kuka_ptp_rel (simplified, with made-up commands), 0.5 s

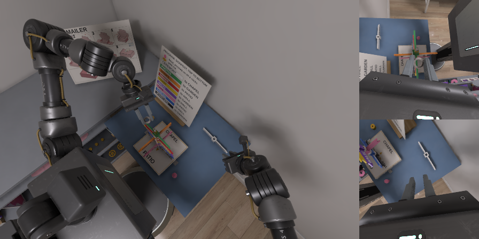R joints 132 40 -120 112 -49 26 -78, 523 -192 244, 16 40 -90, 92 -38 0, 22. L joints 134 46 -97 125 -46 46 -86, 366 125 338, -15 -56 -82, -97 25 0, 25. Torso joints 600. Base. Camera 273 -142 961, 28 27 -92, 72 -69 2

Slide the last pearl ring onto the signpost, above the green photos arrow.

L: PTP_REL {A1 -1.71, A2 -4.24, A3 1.79, A4 -0.02, A5 1.94, A6 -3.24, A7 4.07}
L: GRIP(0.2)
